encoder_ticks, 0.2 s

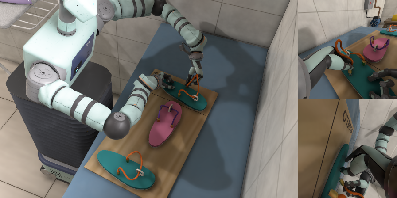R joints 94 31 -89 106 26 -35 14, 489 147 832, 74 33 -58, -41 91 0, 11, tips 12 23 104, 12 56 104, 5 37 61. L joints 65 66 -51 94 128 -53 22, 561 148 858, -32 -55 -77, -86 51 0, 0, tips 13 -33 106, 14 -47 106, 6 -37 57. Torso joints 152. Base. Camera 683 -774 1874, -20 60 -78, 94 35 3
3115,2405,1032,3259,2346,1654,2208,11,12,23,104,12,56,104,5,37,61,2785,2798,1468,3113,3506,1439,2293,0,13,-33,106,14,-47,106,6,-37,57,152,0,0,2048

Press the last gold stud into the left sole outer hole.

3115,2404,1031,3257,2348,1653,2209,13,12,22,104,13,58,105,5,37,61,2783,2799,1467,3114,3504,1439,2291,0,13,-47,102,16,-33,102,6,-37,58,152,0,0,2048
